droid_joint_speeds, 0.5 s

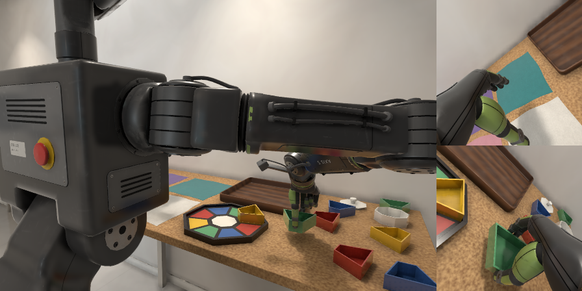R joints 82 69 -102 114 -133 49 -122, 482 -294 68, 1 0 -100, 100 9 1, 68, tips 15 5 125, 24 88 125, 6 88 125, -9 41 57, -22 42 52. L joints 55 32 -33 106 37 -102 37, 546 196 210, 0 0 -100, -100 0 0, 96, tips 15 12 123, 21 -106 124, 4 -106 125, -13 -107 122, -28 -104 102. Torso joints 412. Base. Camera -263 -453 386, 86 49 -14, 50 -87 1

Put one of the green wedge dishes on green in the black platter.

[-0.01, -0.19, 0.11, 0.21, -0.21, 0.69, 0.82, 0.44, 0.000, 0.000, 0.000, 0.000, 0.000, 0.000, 0.000, 0.000, 0.000, -0.001, 0.005, -0.003, 0.000, 0.000, 0.000, 0.00, 0.00, 0.00, 0.00, 0.00, 0.00, 0.00, 0.00, 0.000, 0.000, 0.000, 0.000, 0.000, 0.000, 0.000, 0.000, 0.000, 0.000, 0.000, 0.000, 0.000, 0.000, 0.000, 0.000, 0.000, 0.000, 0.000]
